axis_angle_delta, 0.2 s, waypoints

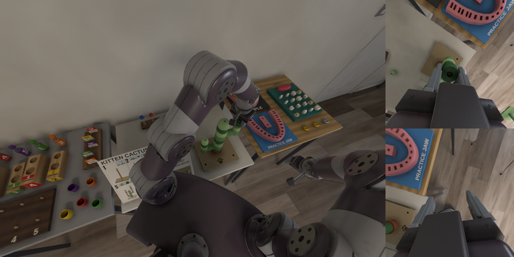R 410 -327 218, 40 -15 -90, -34 -94 1, 78. L 486 -7 305, 18 -8 -98, -41 -91 0, 38. Base. Head 25 57. Camera 6 28 888, 50 23 -84, 42 -91 0

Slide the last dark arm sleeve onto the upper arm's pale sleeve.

right position: 0.0 0.0 0.0
left position: 0.0 0.0 -1.2; rotation: -0.49 -0.87 -0.02 0.1; gripper: 2.8
base: 0.0 0.0 0.0
